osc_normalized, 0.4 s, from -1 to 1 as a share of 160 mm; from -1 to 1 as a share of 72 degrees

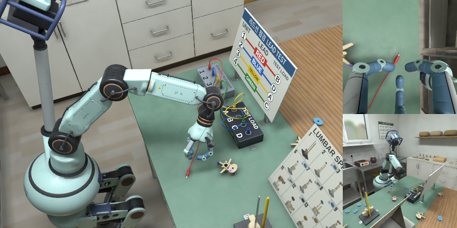R 423 -285 85, -45 -26 -85, -80 55 26, 25, tips 0 -20 133, 18 10 133, -18 10 133. Base. Camera 178 -1123 1322, 15 65 -74, 94 -32 -10

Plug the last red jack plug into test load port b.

[-0.077, -0.030, -0.094, 0.002, -0.003, 0.027, 0.65, 0.000, 0.000, 0.000, 0.000, 0.000, 0.000, 0.000, 0.000, 0.000, 0.000, 0.000, 0.000]
